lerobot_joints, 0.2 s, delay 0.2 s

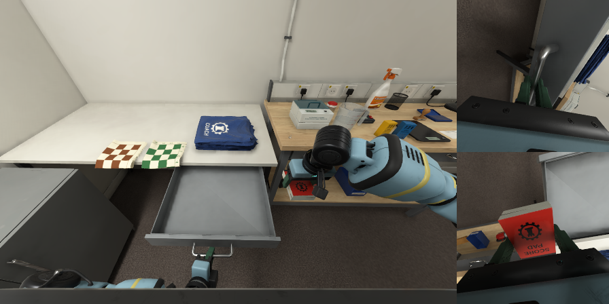R joints 81 51 -66 119 67 -96 62, 450 -234 991, 21 -1 -98, -1 100 -1, 73. L joints 43 31 -102 117 -35 -82 10, 304 62 773, 81 -17 -56, 57 -1 82, 12. Torso joints 485. Base. Head 0 42. Camera 140 0 1415, 74 0 -67, 0 -100 0
{"right_j1.pos": 80.6, "right_j2.pos": 50.7, "right_j3.pos": -66.1, "right_j4.pos": 119.1, "right_j5.pos": 67.3, "right_j6.pos": -95.9, "right_j7.pos": 61.5, "right_grip.pos": 67, "left_j1.pos": 43.1, "left_j2.pos": 30.8, "left_j3.pos": -101.9, "left_j4.pos": 117.3, "left_j5.pos": -34.8, "left_j6.pos": -82.3, "left_j7.pos": 10.3, "left_grip.pos": 11, "t1.pos": 485.3, "forward.pos": 0.0, "left.pos": 0.0, "turn_left.pos": 0.0, "pan.pos": 0.0, "tilt.pos": 41.9}

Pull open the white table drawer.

{"right_j1.pos": 80.5, "right_j2.pos": 50.8, "right_j3.pos": -66.0, "right_j4.pos": 119.2, "right_j5.pos": 67.4, "right_j6.pos": -95.9, "right_j7.pos": 61.6, "right_grip.pos": 58, "left_j1.pos": 41.9, "left_j2.pos": 30.7, "left_j3.pos": -102.6, "left_j4.pos": 118.1, "left_j5.pos": -36.2, "left_j6.pos": -83.3, "left_j7.pos": 9.9, "left_grip.pos": 0, "t1.pos": 485.4, "forward.pos": 0.3, "left.pos": 0.0, "turn_left.pos": 0.0, "pan.pos": -0.1, "tilt.pos": 41.9}
